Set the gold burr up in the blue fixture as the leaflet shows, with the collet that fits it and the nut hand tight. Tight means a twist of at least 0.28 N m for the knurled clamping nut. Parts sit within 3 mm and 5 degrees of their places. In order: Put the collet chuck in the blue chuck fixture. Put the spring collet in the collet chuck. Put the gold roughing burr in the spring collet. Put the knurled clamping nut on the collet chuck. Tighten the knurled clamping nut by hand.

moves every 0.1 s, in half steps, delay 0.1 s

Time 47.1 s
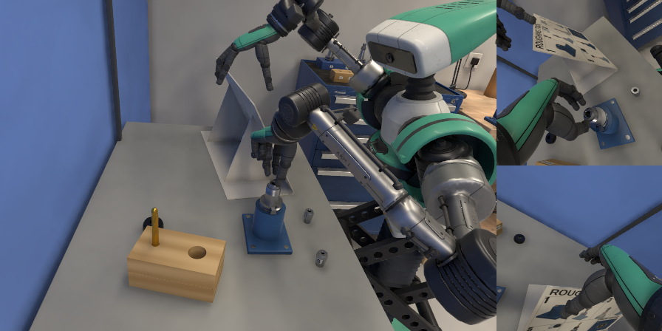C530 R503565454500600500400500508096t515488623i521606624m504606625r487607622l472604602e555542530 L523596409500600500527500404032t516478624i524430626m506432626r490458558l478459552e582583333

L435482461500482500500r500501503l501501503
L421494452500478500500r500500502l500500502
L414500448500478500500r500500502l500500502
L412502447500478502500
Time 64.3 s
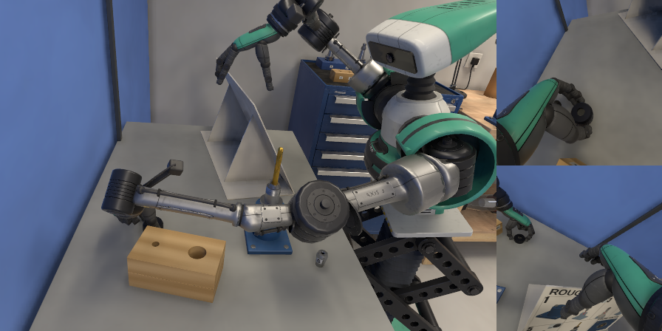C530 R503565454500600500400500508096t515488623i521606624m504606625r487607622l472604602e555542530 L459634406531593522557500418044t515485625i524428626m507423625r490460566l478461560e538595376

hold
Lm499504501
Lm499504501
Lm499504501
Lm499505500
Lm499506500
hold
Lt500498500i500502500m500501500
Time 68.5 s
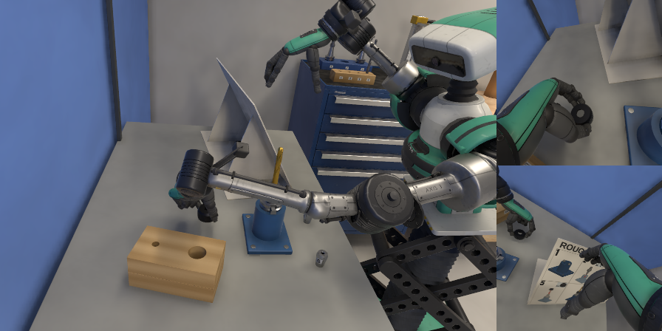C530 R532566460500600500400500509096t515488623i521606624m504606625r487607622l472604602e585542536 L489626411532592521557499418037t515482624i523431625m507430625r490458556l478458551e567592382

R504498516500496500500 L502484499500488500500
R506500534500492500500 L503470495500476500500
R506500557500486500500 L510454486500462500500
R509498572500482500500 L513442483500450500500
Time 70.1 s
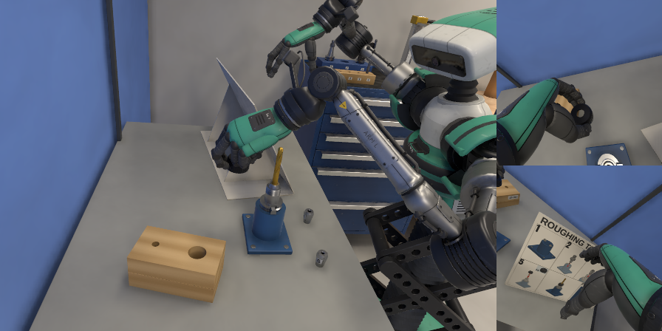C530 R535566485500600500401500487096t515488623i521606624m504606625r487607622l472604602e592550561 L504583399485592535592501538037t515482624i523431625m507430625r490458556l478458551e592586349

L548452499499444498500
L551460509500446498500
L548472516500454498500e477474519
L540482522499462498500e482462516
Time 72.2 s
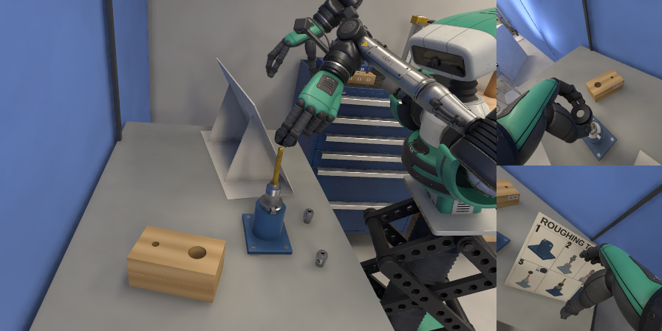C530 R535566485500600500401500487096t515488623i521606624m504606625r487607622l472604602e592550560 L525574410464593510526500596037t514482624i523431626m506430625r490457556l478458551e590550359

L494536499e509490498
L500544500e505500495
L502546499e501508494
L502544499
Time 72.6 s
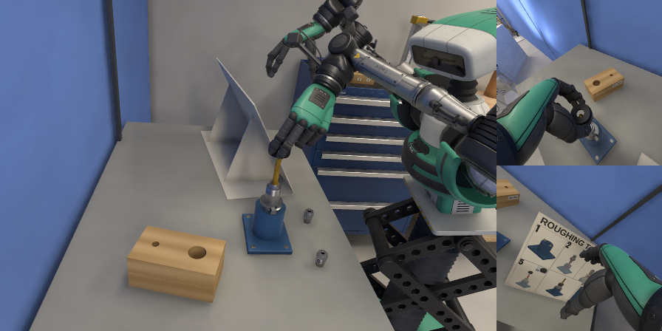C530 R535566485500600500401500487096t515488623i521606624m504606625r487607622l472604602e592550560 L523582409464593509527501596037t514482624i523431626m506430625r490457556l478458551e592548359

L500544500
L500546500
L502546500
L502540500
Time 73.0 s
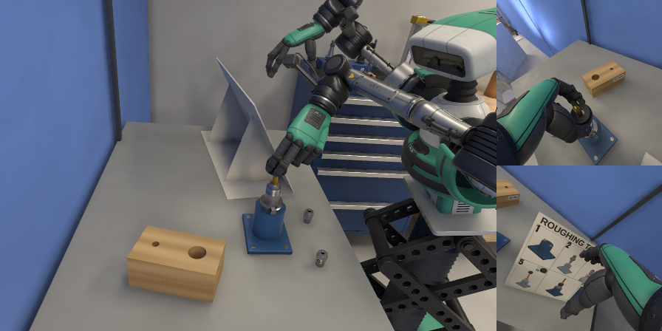C530 R535566485500600500401500487096t515488623i521606624m504606625r487607622l472604602e592550560 L523592409464593509526501596037t514482624i523431626m506430625r490457556l478458551e591551358

L502530500
L502518500
hold
hold
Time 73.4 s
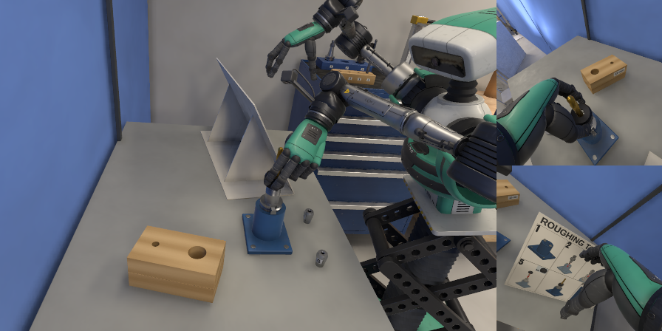C530 R535566485500600500401500487096t515488623i521606624m504606625r487607622l472604602e592550560 L523599409464593509526501596037t514482624i523431626m506430625r490457556l478458551e590554357

hold
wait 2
L500502500502500500500
L502506500
L502508500
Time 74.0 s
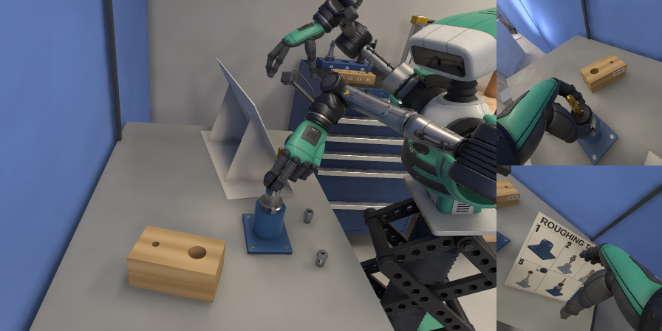C530 R535566485500600500401500487096t515488623i521606624m504606625r487607622l472604602e592550560 L523599410464593510526500596037t514482624i523431626m506430625r490457556l478458551e590554357

L502508500
L500508500e502494500
L500508498e502496500
L500506500
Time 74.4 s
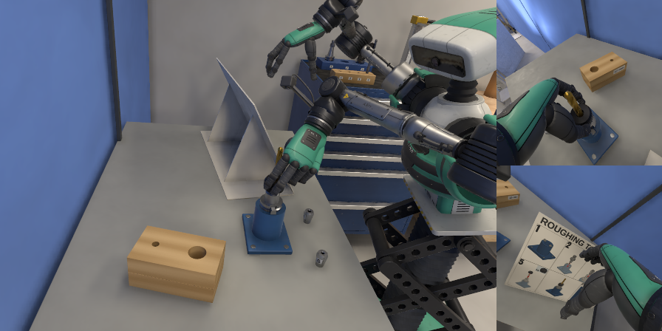C530 R535565485500600500401500487096t515488623i521606624m504606625r487607622l472604602e592550560 L524601410464593510526500596037t514482624i523431626m506430625r490457556l478458551e590554357

L500510500t503477495
L500498500
hold
hold
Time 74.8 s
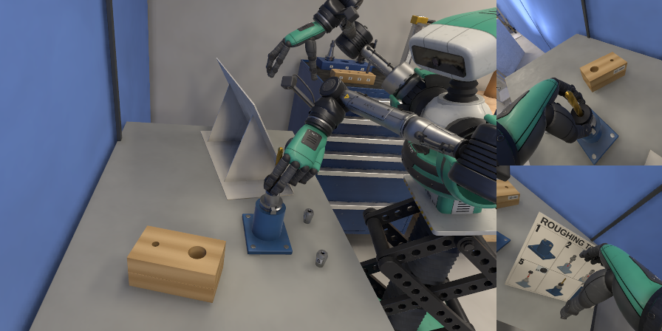C530 R535566485500600500401500487096t515488623i521606624m504606625r487607622l472604602e592550560 L524601410464593510526500596037t514482624i524431626m506430625r490457556l478458551e590554357

hold
hold
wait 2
Le507480504
Le512464509
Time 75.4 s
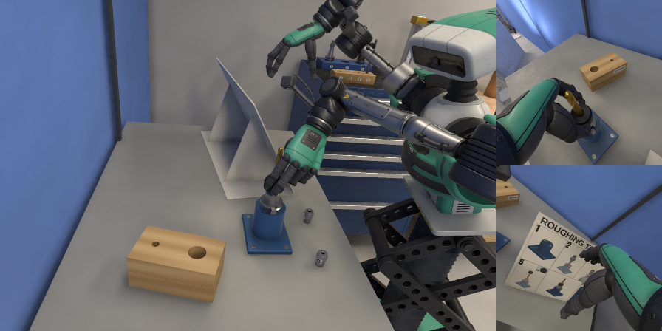C530 R535566485500600500401500487096t515488623i521606624m504606625r487607622l472604602e592550560 L524602410464593510526500596036t514482624i523431626m506430625r490457556l478458551e590554357

Le516458510
L500500498e516462512
Le510474509
hold
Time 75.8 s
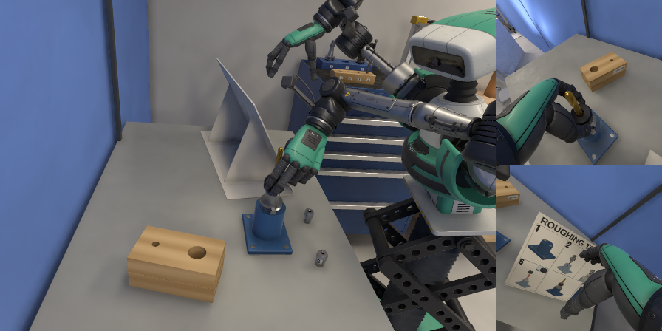C530 R535566485500600500401500487096t515488623i521606624m504606625r487607622l472604602e592550560 L524602410464593510527500596036t515482624i523431626m506430625r490457556l478458551e593546359

hold
hold
hold
L499500498500516500500t503479495i499509497m500511496e507522481
L499500498500536500500t502481497i499508498m500510497e519546457
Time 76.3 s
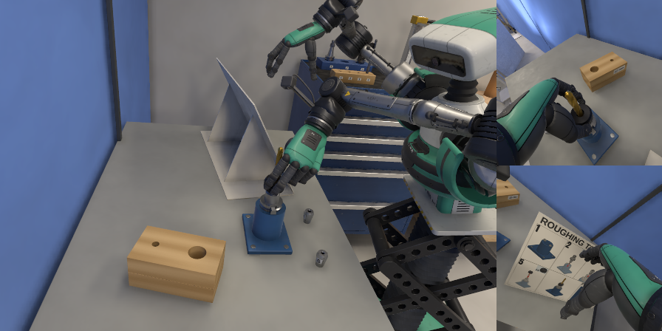C530 R535566485500600500401500487096t515488623i521606624m504606625r487607622l472604602e592550560 L524602410464593510527500596036t515482624i523431626m506430625r490457556l478458551e593545360

L497500495500564500500t502483497i499507498m500509497e537582433
L496500493500586498500t501483497m500508497
L496500493502596500500
L493500494502600500500t499482497m500507498
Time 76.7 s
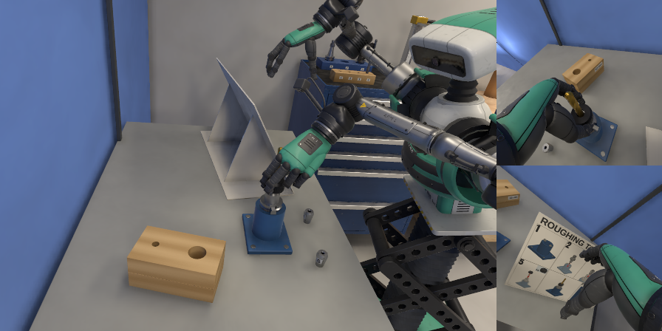C530 R535566485500600500401500487096t515488623i521606624m504606625r487607622l472604602e592550560 L523602409473593524565499576037t516483625i523432625m506431625r490457556l478458551e601560347

L493500494500600500500t499481496
L493500496502596500500
L493500496502594500500
L491500496502592500500
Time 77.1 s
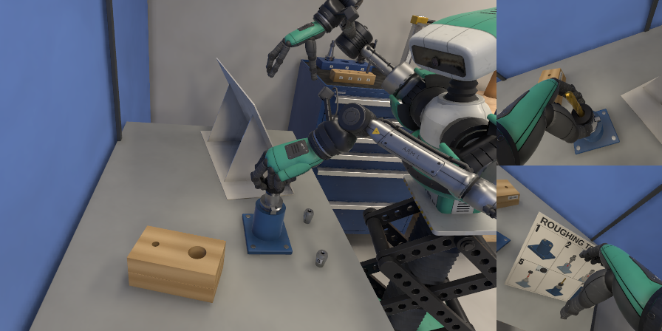C530 R535565485500600500401500487096t515488623i521606624m504606625r487607622l472604602e592550561 L523602410496593536599499513037t517483625i523431625m506431625r490457556l478458551e613572339

L490502498502592499500t497481496m500508497
L492502500502594499500i499508498e446472526
L491502502502598499500e429468538
L493500502502600499500t496481496i499509498m499508498e413470553
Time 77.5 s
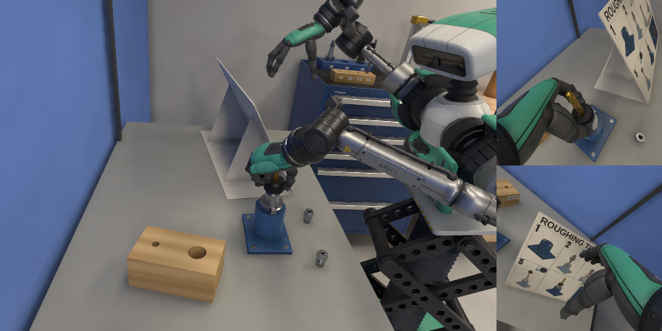C530 R535565485500600500401500487096t515488623i521606624m504606625r487607622l472604602e592550561 L523601410520593531585499447037t517483624i524431625m507431625r490457556l478458551e606569342

L495502505502600499500t497481496i499510498
L495502505500600498500
L497502505500602498500e403492593
L497500505500602498500t497484496m500509497
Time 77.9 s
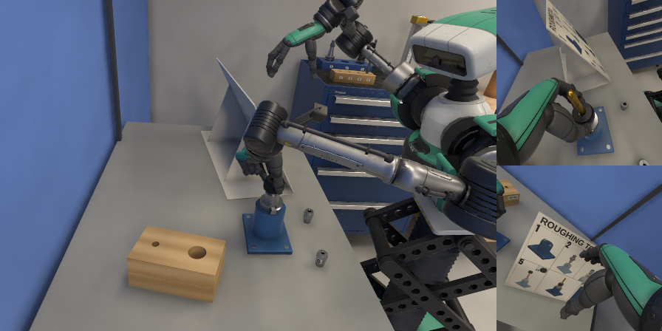C530 R535565485500600500401500487096t515488623i521606624m504606625r487607622l472604602e592550561 L523601410535593510526500404036t516481624i524429626m506430625r490457556l478458551e587565355

L497500503499576498500
L498500500499536498500t497486497m500509497
L499500498
hold
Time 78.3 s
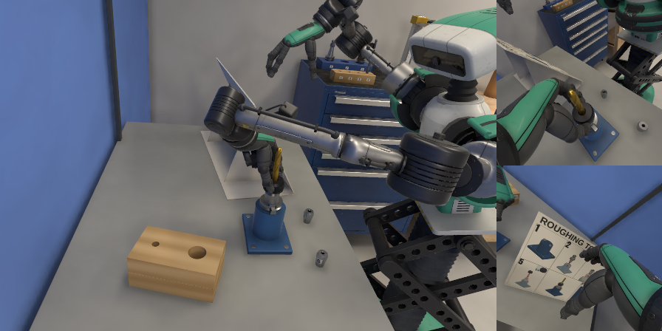C530 R535566485500600500401500487096t515488623i521606624m504606625r487607622l472604602e592550560 L523601410536593491474501403036t515480624i525429626m507429625r490457556l478458551e574565370

Lt499487498i498510498
L500502498498496500500t500494499i499505499m500504499
L504504499496492499500t501500500i501500500m500501500
L504504499496476499500t500501500i500499500m500499500e518490476
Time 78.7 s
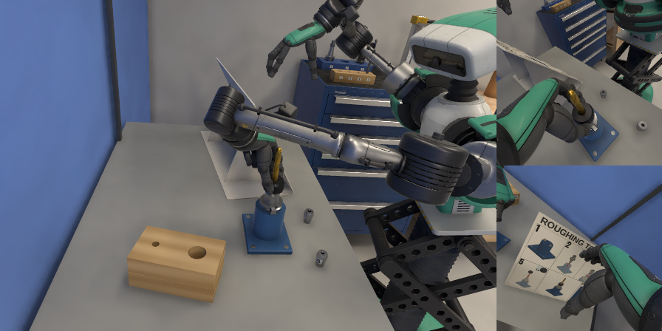C530 R535565485500600500401500487096t515488623i521606624m504606625r487607622l472604602e592550560 L523601410536593491474500403037t514481624i524429626m507429625r490457556l478458551e574565370

L502502499498456500500t500502500i500499500m500499500
L501500496500428500500t500502500i499498500m500498500
L501498494500404502500t500503500i500497500m500498500
L501498494500390502500m500498500e603510410
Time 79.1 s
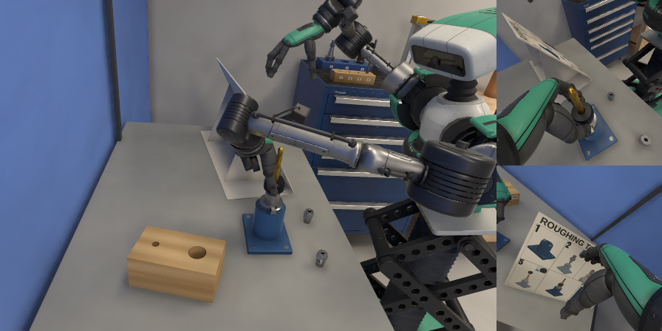C530 R535566485500600500401500487096t515488623i521606624m504606625r487607622l472604602e592550560 L523602410537593501506499400042t514483624i525426626m507426626r490457556l478458551e582564360

L503496495500384502500t501500500i500498500m500498500r500500501l500500501
L505496497500388502500i499498500r500502503l500502504
L504496499501398502500t501498500i499499499r501504505l500501503
L504498501501404502500r500501505l501502505
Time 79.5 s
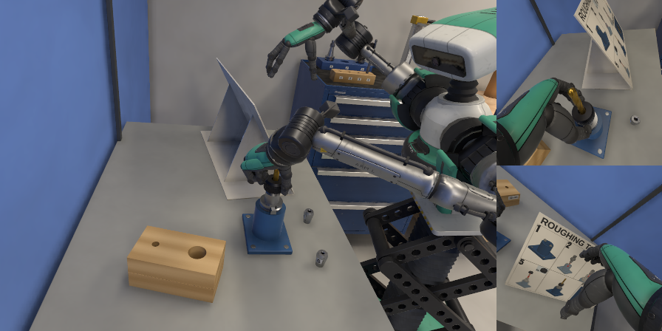C530 R535565484500600500401500487096t515488623i521606624m504606625r487607622l472604602e592550560 L523602409524593527577498437046t515484624i524424626m507424626r490458557l478459552e603568344

L504498501500406502500r500500503l501500503
L504498501500406502500r500500502l500500503
L504498501500404502500r500500502l500500502
L503498503500402502500t501497500r500500502
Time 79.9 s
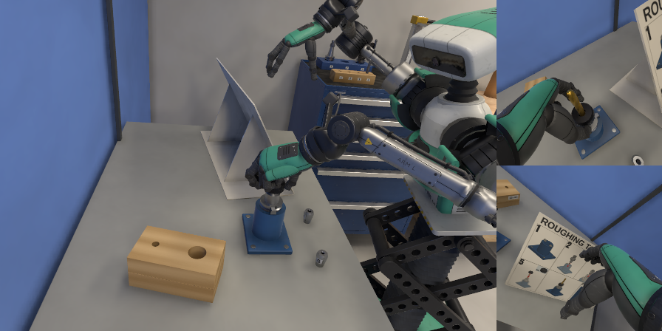C530 R535565484500600500401500487096t515488623i521606624m504606625r487607622l472604602e592550560 L523602409500593537600499502046t514485624i524423625m507424626r490459562l478460557e613572339

L503498503498396501500r500500502e446450528
L503500503498390501500
L503500503496386501500t501496500e405414575
L501500504496386501500e402414597
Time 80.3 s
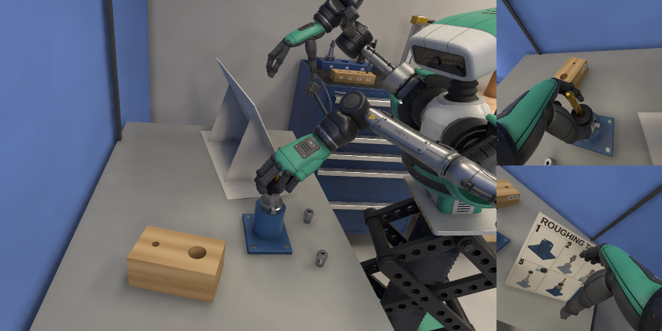C530 R535565485500600500401500487096t515488623i521606624m504606625r487607622l472604602e592550560 L523602409474593527570499571047t514485624i524423625m507424626r490460565l478460558e603564345

L501498502496410501500t502495500
L502498500496456499500
L500500498499488498500
L503500497t501496500
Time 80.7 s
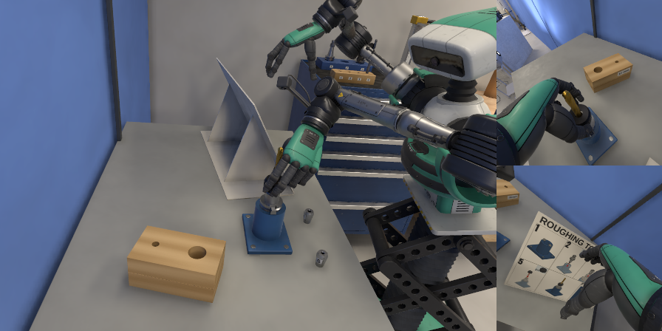C530 R535566485500600500401500487096t515488623i521606624m504606625r487607622l472604602e592550560 L523602410463593506517501598045t515483625i524423625m507424626r490460565l478460558e588552360

hold
Lt499498500i500504501m500506500r500500501l501501502
L502498499500506498500t499499500
L504498499500518498500i500505500r500500501
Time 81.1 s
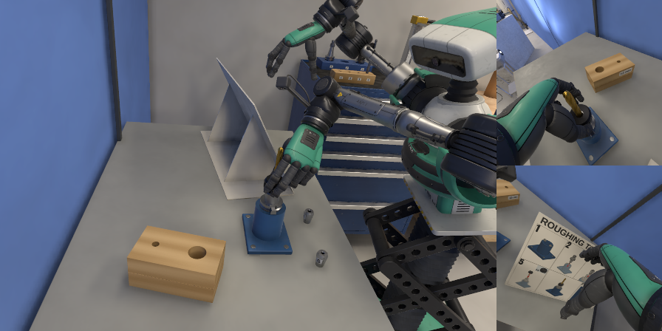C530 R535565485500600500401500487096t515488623i521606624m504606625r487607622l472604602e592550560 L523602409463593506517501599044t516483625i524424625m507425626r490460565l478461559e588552360

L505498497500532500500t499494499m500502499e530506470
L501498496500554498500t500483496i499507498m499507497r500500498l500499498
L499500496502578499500t500472493i499511497m499512495r500500497l501500497
L497500495502594499500t500467491i499512497m499515495l501500497
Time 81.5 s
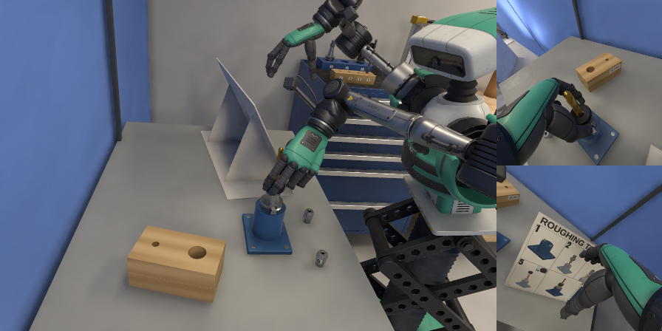C530 R535566485500600500401500487096t515488623i521606624m504606625r487607622l472604602e592550560 L524602410466593515540500592038t517482625i524430625m506429625r490460566l479461559e594555354

L497500495502598500500t500470491r500500497l501500497
L497500495502598500500r500500497
L497500497502600500500t499473493i499509498l500500498
L496500499502598500500t498476494i499508498m500514496r500500497l500500498
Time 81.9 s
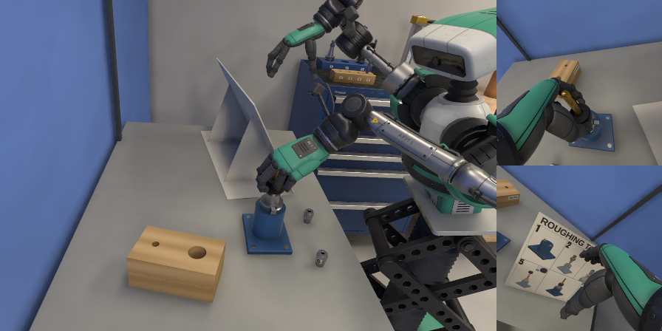C530 R535565485500600500401500487096t515488623i521606624m504606625r487607622l472604602e592550561 L524602410485593533590499544035t518480624i524432625m506429625r490460562l479461556e609569341

L496500499502596499500t497479495i499507499m500511497l500500498e508504500
L496502499502594499500t497483496i499505499m500509498r500499497l500499498
L494500499502594499500t496485497i499504499m500508498l500499498
L496502499502594499500t497487497i499503499m500508498
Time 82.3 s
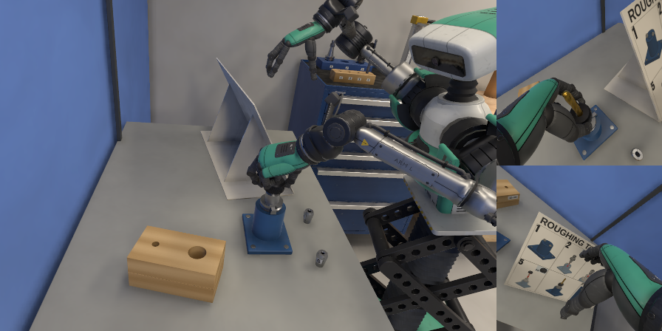C530 R535565485500600500401500487096t515488623i521606624m504606625r487607622l472604602e592550561 L524602410511593535596499474036t517480624i524431625m506428625r490460559l479460553e611571340

L496502501502596499500t497486497i499504499m500509498r499499499l500499499
L497502503502598499500t497484497i499505499m500510497e413476553
L497500503503600497500t497482496i499507499m500512497r500499499l500499499
L499500504503600497500t498481496r500499499l500499499e407484578
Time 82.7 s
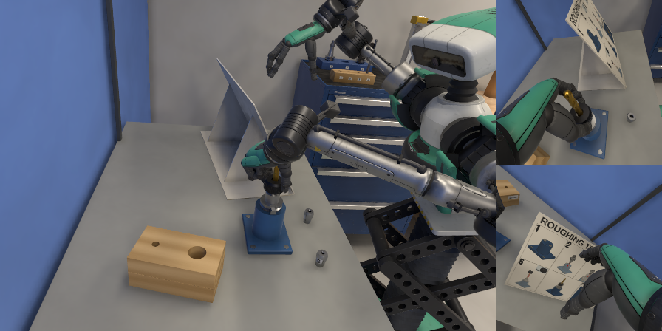C530 R535566485500600500401500487096t515488623i521606624m504606625r487607622l472604602e592550560 L524602410531593520556499417036t517480624i524430625m506428625r490459557l478459552e597566348

L499500504502598499500
L501500504500584498500t498482496i499507498r500499499
L499500504500548498500t498484496
Lm500511497
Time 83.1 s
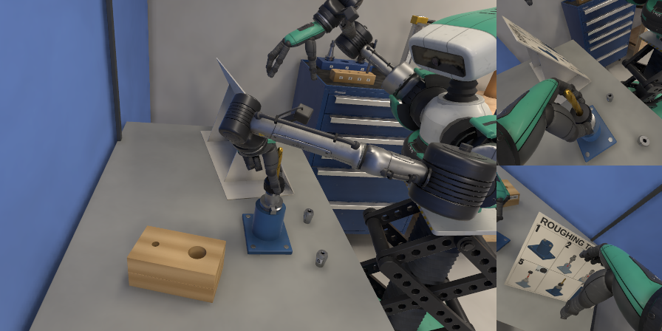C530 R535566485500600500401500487096t515488623i521606624m504606625r487607622l472604602e592550560 L524602410537593497491500400036t516480624i524430625m506428625r490458556l478458551e579565364

L500500500i499506499
hold
hold
hold
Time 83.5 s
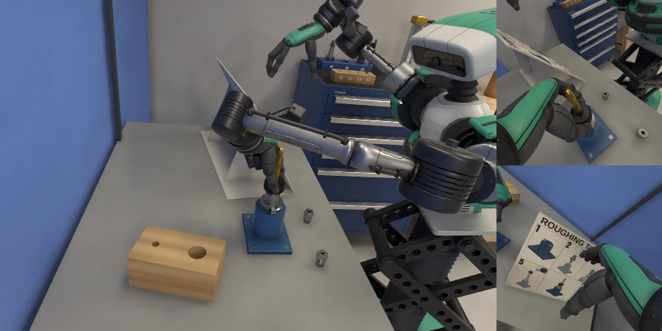C530 R535565485500600500401500487096t515488623i521606624m504606625r487607622l472604602e592550560 L524602410537593494484500401036t516480624i524431625m507428625r490457556l478458551e577565366

hold
L498500501498496500500t499491499i499503500m500505499
L498500501498488500500t501500500i501500500m500501500
L498500500498468500500t500501500i500499500m500499500e523492473
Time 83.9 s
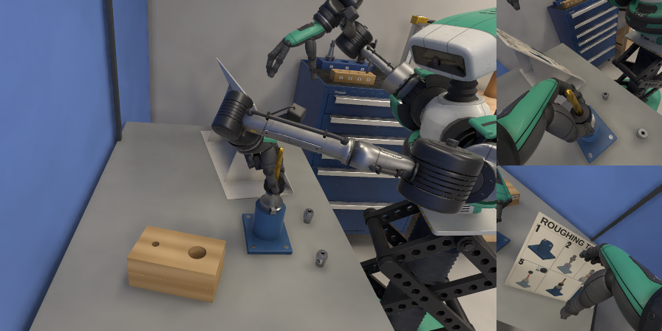C530 R535565485500600500401500487096t515488623i521606624m504606625r487607622l472604602e592550560 L524602410537593494485500401037t516481624i524431625m507428625r490457556l478458551e577565365

L496500499498446500500t500501500i500498500m500499500
L499500496500422502500t500501500i499498500m500498500
L501500494500404502500t500501500i500497500m500497500
L503498495500396502500t500502500e599512426
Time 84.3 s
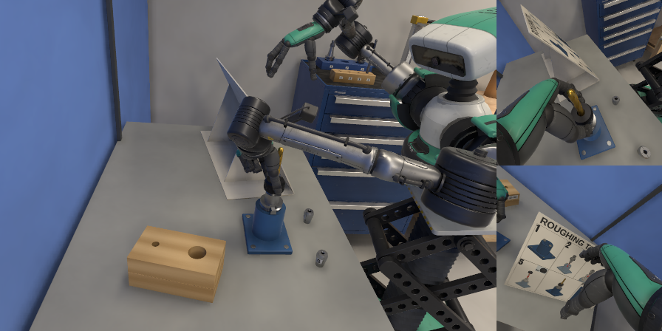C530 R535566485500600500401500487096t515488623i521606624m504606625r487607622l472604602e592550561 L524602411537593507523499403042t516484625i524428626m507426626r490457556l478458551e586565356

L503498495500394502500t500500499
L503498497499398504500t500499500i500498500r500500503l500502504
L502496499499402504500t499498500r500501503l500501503
L504498499500406502500r500502507l501502506
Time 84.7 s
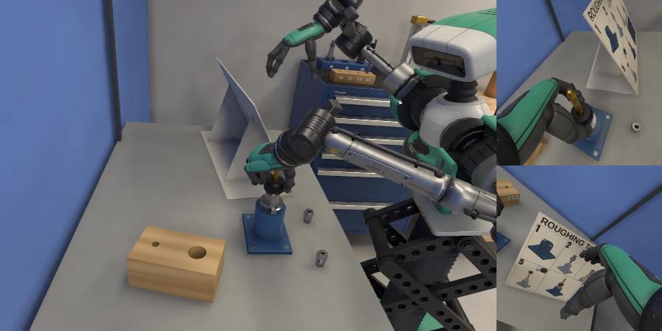C530 R535565485500600500401500487096t515488623i521606624m504606625r487607622l472604602e592550560 L523602410521593530584498446045t516484624i524425626m507424626r490457556l478459551e606569342

L504498499500408502500
L504498499500406502500r500501505l501501504
L504500501498402501500r500500502
L504500501498398501500
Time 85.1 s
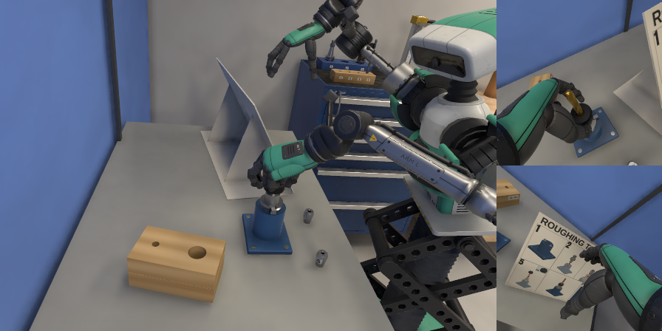C530 R535565485500600500401500487096t515488623i521606624m504606625r487607622l472604602e592550560 L524602410495593537599500513045t515484624i524424626m507424626r490460563l479461557e613572339

L502498500498394500500e430434542
L502500500498394500500
L503500503496394499500e407418584
L503500503496412499500
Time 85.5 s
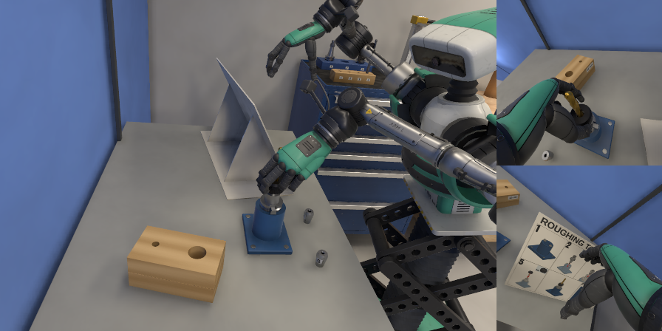C530 R535565485500600500401500487096t515488623i521606624m504606625r487607622l472604602e592550560 L523602410471592524562499578045t515484624i524424626m507424626r490459564l479461558e600561347

L502496500496454501500
L500500498496486499500
hold
hold
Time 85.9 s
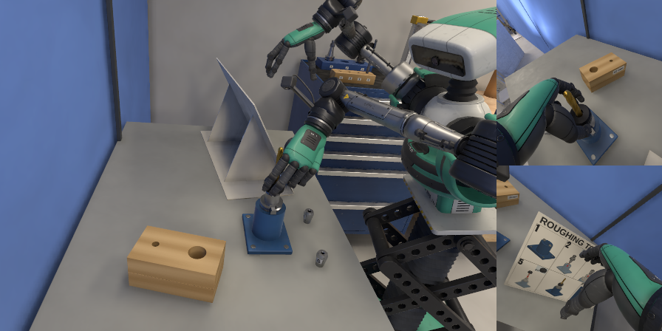C530 R535566485500600500401500487096t515488623i521606624m504606625r487607622l472604602e592550561 L523602410463593509526501596045t515483624i524424626m507424626r490459564l479461558e590553357

hold
L502502500500504498500t500499500i500503500m499503500r500500502l500500501
L502502500502510499500i500506500m499506500
L500500500502526499500l500500501e521508481
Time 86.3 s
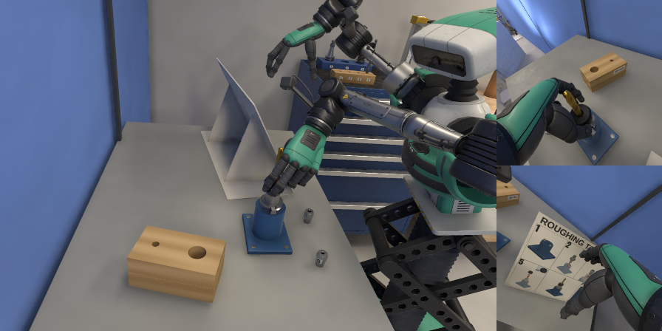C530 R535566485500600500401500487096t515488623i521606624m504606625r487607622l472604602e592550561 L523602410464593510527501596044t515484625i524425626m507424626r490459565l479461559e590553357

L499498498500544498500t500491499i499503499m500504499r499500500
L499500498500570500500t501478496i499508498m500508497r500500497l500500498
L497500497502594499500t502467491i498513496m500514494l501500497
L497500497502606499500r500500497
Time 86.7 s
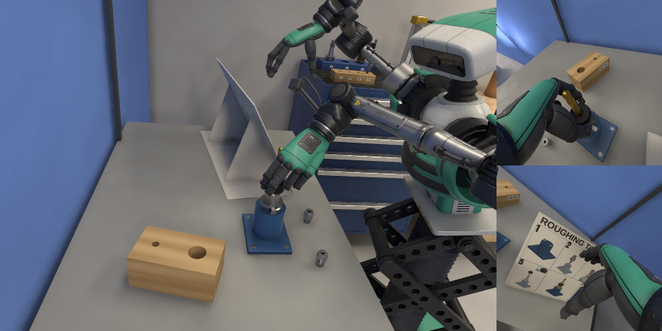C530 R535566485500600500401500487096t515488623i521606624m504606625r487607622l472604602e592550560 L523602410470593521557500582037t516481624i524430625m506428625r490459565l479461559e598558349

L497500497502606500500t501470491i498513497m500515495r500500497l501499497
L496500499504602501500t500472492i499511497r500500497
L494500499504598501500t499476494i499510498m500512497r500500497l500500498
L494500499504594501500t499478494i499508498m500510497r500500497l500500498e501498502
